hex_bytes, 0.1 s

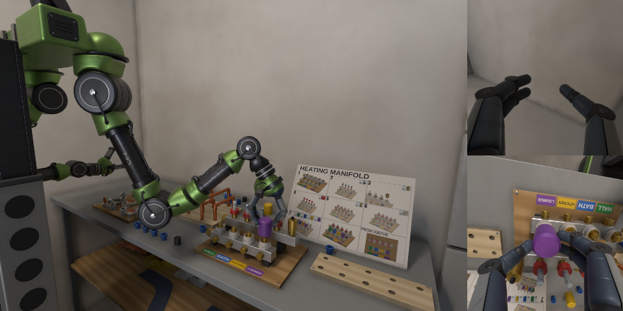R 103 330 720, -5 100 2, -92 -5 38, 34, tips 0 -25 144, 12 26 146, -12 26 146. L -561 196 1235, 50 -47 73, 26 88 39, 44, tips 0 31 145, 12 -30 147, -12 -30 147. Base. Camera 481, 0 17 99, 100 0 0

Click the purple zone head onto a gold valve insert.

7F97FC82080880C801DA0800800800800800800800800800800800800800800800A5B800800800800800800800800800800800800
